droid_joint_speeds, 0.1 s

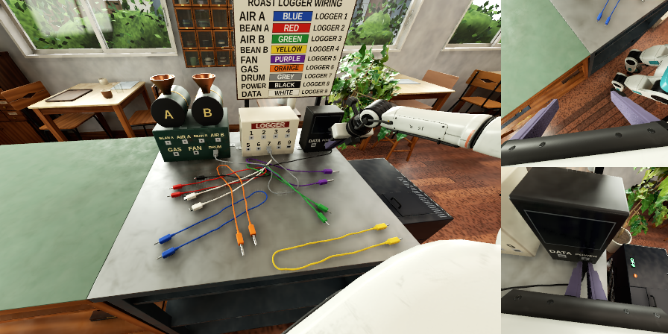R joints 111 85 -122 84 -105 46 30, 530 -643 892, 55 -24 -80, -40 -91 0, 12. L joints 94 97 -68 121 -70 98 -22, 327 393 1021, 17 -20 -97, -77 -64 0, 128. Torso joints 323. Base. Head -29 40. Camera 144 -41 1302, 67 -37 -64, -49 -87 0

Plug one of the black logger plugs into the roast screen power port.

[-0.05, 0.00, -0.02, 0.00, -0.10, -0.16, 0.09, 1.00, 0.00, -0.01, 0.00, 0.00, 0.00, 0.00, 0.00, 0.00, 0.000, 0.000, 0.000, 0.00, 0.00, 0.00]
